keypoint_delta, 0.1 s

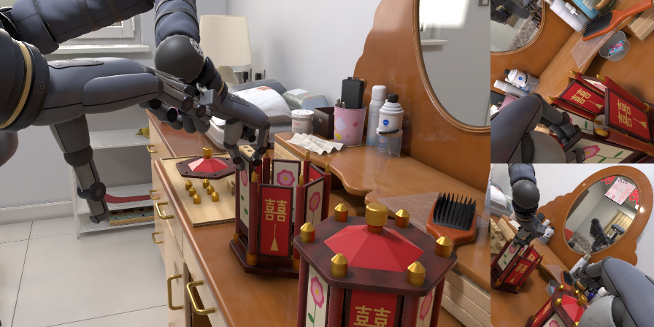R -93 140 413, 31 86 40, 53 -50 68, 96, tips 15 -12 123, 21 106 124, 4 106 125, -13 107 122, -28 104 102. L 5 270 791, 0 97 24, -94 8 -33, 1, tips 15 -38 124, 23 -53 126, 6 -54 124, -10 -43 56, -22 -42 51. Base. Camera 462, 0 32 95, 100 -1 0

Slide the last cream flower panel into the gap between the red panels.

R500500500t500500500 L500508500506499501497500498t503486495i498509496m499507497r500501500l501500500 B500500500
